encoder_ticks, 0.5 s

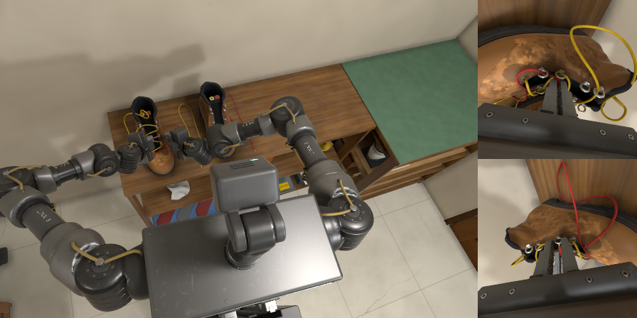R joints 75 5 -113 93 -11 -52 35, 574 107 131, 67 47 -57, -61 -8 -79, 14. L joints 69 44 -103 110 -17 -43 32, 583 175 121, 66 -31 -68, 74 11 67, 4. Torso joints 840. Base. Camera -26 91 1196, 39 -19 -90, -24 -97 10
2896,2110,759,3109,1918,1459,2443,14,2834,2545,881,3301,1858,1554,2415,4,840,0,0,2048

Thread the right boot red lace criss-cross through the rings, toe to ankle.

2896,2110,759,3109,1917,1459,2443,14,2832,2546,881,3301,1862,1555,2412,0,840,0,0,2048
